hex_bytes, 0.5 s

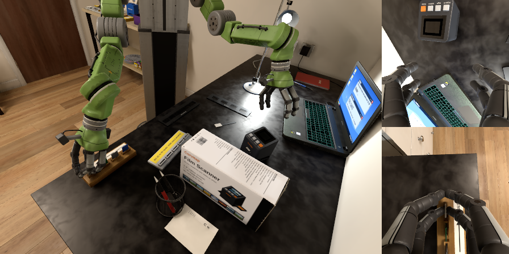R -276 502 346, -26 90 -35, -79 1 61, 0, tips 18 -7 146, 18 6 146, -18 7 147, -18 -7 147. L 365 409 597, 19 94 -28, -42 34 84, 100, tips 18 58 146, 18 -58 147, -18 -58 147, -18 58 147. Base. Camera 1303, 5 66 75, 100 -8 0

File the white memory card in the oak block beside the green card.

7FA7FC804800800800C6580070981280091181C80092181A8006E081980080080080080080034E800800800800800800800800800800800800800800800
